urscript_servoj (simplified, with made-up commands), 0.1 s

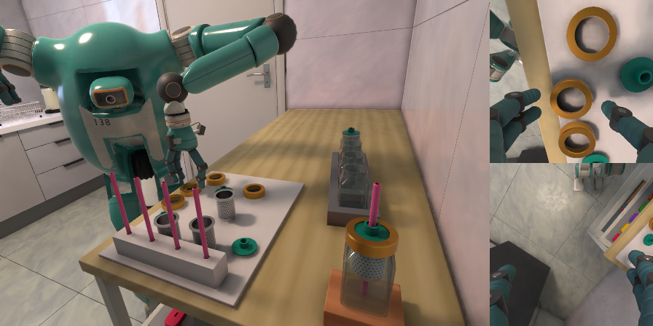R joints 133 75 -99 115 120 -84 -29, 394 -193 302, 0 0 -100, 0 100 0, 126, tips 0 -75 146, 12 74 147, -12 74 147. L joints 88 65 -90 132 -103 72 127, 328 170 45, 0 0 -100, 78 63 0, 70, tips 0 44 146, 12 -43 147, -12 -43 147. Torso joints 467. Base. Camera 981 178 337, -90 20 -38, 25 96 -8
right: servoj([2.3128, 1.3118, -1.7323, 2.0040, 2.0935, -1.4623, -0.5065])
right: rq_move(0)
right: set_thumb([0.000, -0.075, 0.146])
right: set_index([0.012, 0.074, 0.147])
right: set_middle([-0.012, 0.074, 0.147])
left: servoj([1.5332, 1.1309, -1.5724, 2.2980, -1.8031, 1.2562, 2.2117])
left: rq_move(113)
left: set_thumb([0.000, 0.044, 0.146])
left: set_index([0.012, -0.043, 0.147])
left: set_middle([-0.012, -0.043, 0.147])
set_torso([0.467])
set_base([0.000, 0.000, 0.0000])

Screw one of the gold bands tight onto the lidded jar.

right: servoj([2.3136, 1.3118, -1.7320, 2.0038, 2.0937, -1.4626, -0.5061])
left: servoj([1.5117, 1.1199, -1.5814, 2.2819, -1.8302, 1.2453, 2.2076])
left: rq_move(129)
left: set_thumb([0.000, 0.039, 0.146])
left: set_index([0.012, -0.039, 0.147])
left: set_middle([-0.012, -0.039, 0.147])
